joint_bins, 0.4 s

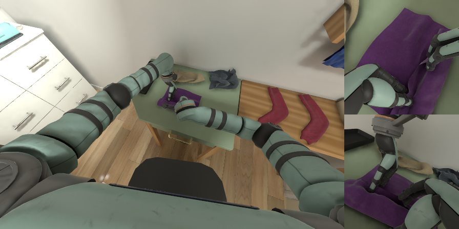R joints 53 22 -65 105 42 -105 140, 467 32 805, 12 33 -94, 95 -31 1, 56, tips 12 5 104, 18 73 105, 3 74 105. L joints 69 16 -45 40 104 -111 37, 523 85 781, -72 17 -67, -54 48 69, 0, tips 12 -36 106, 17 -45 106, 3 -43 106. Torso joints 228. Base. Camera 138 10 1332, 46 8 -88, 13 -99 -2

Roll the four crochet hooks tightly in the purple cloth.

145 142 118 120 135 167 72 183 128 128 128 128 128 128 128 128 128 128 128 128 129 128 128 128 0 128 128 128 128 128 128 128 128 128 128 128 128 128
